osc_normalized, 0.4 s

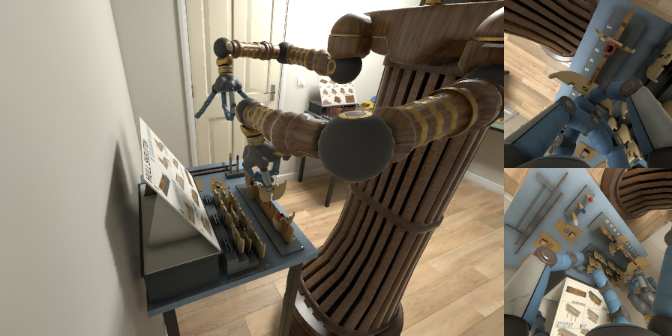R 482 -462 317, 0 29 -96, 0 96 29, 26, tips 0 -23 179, 146 0 158, 0 23 179, -143 0 160. L 456 -100 168, -28 6 -96, 29 96 -2, 0, tips 0 17 170, -25 0 113, -6 -1 172, 15 0 151. Base. Camera 812 544 645, -36 -80 -49, -92 39 4

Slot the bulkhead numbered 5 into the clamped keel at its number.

[0.000, 0.000, 0.000, 0.000, 0.000, 0.000, 0.74, 0.000, 0.000, 0.000, 0.000, 0.000, 0.000, 0.000, 0.000, 0.000, 0.000, 0.000, 0.000, 0.007, 0.001, -0.066, -0.028, 0.050, 0.036, 1.00, 0.000, 0.000, 0.000, 0.000, 0.000, 0.000, 0.000, 0.000, 0.000, 0.000, 0.000, 0.000, 0.000, 0.000, 0.000]
